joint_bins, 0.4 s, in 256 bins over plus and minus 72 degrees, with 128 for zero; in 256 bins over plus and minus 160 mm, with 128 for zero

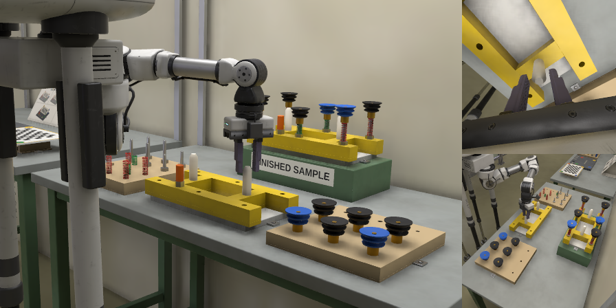R joints -54 106 81 125 72 88 41, 613 -75 91, 0 0 -100, 92 -40 0, 33. Torso joints 617. Base. Camera -397 -976 407, 71 67 -21, 69 -72 2

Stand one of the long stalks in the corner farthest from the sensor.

113 127 122 125 126 134 144 54 128 128 128 128
